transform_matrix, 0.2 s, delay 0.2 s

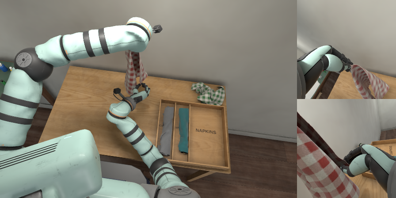R 524 -63 220, 91 16 -38, 18 -98 0, 3, tips 13 34 102, 18 47 103, 4 52 104. L 564 -15 447, 27 -9 -96, -64 -76 -11, 0, tips 12 -41 104, 19 -43 106, 3 -38 104. Base. Camera 52 -138 985, 47 3 -88, 14 -99 3
right matrix: 0.373 0.177 0.911 0.524 0.067 -0.984 0.164 -0.063 0.925 0.000 -0.379 0.220; gripper: 0.003; thumb: 0.013 0.034 0.102; index: 0.018 0.047 0.103; middle: 0.004 0.052 0.104
left matrix: 0.717 -0.644 0.267 0.564 -0.647 -0.757 -0.088 -0.015 0.259 -0.109 -0.960 0.447; gripper: 0.000; thumb: 0.012 -0.041 0.104; index: 0.019 -0.043 0.106; middle: 0.003 -0.038 0.104
base: 0.000 0.000 0.000

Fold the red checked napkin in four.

right matrix: 0.373 0.178 0.911 0.524 0.067 -0.984 0.164 -0.063 0.925 0.000 -0.379 0.221; gripper: 0.011; thumb: 0.013 0.026 0.104; index: 0.018 0.052 0.105; middle: 0.004 0.052 0.105
left matrix: 0.718 -0.643 0.267 0.564 -0.646 -0.758 -0.088 -0.015 0.259 -0.110 -0.960 0.447; thumb: 0.016 -0.067 0.089; index: 0.015 -0.022 0.095; middle: 0.004 -0.030 0.100
